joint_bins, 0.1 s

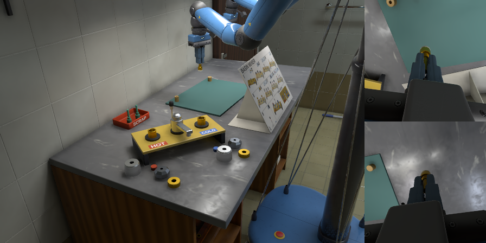R joints 23 44 60 3 -96 -22, 661 -447 234, 15 0 -99, 0 -100 0, 7. L joints -22 31 78 0 -110 -1, 571 17 207, 0 0 -100, -39 -92 0, 7. Torso joints 786. Base. Camera -168 1209 601, 52 -72 -45, -82 -56 -5

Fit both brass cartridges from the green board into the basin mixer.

128 127 130 128 127 128 0 128 128 129 128 128 128 0 128 127 129 128
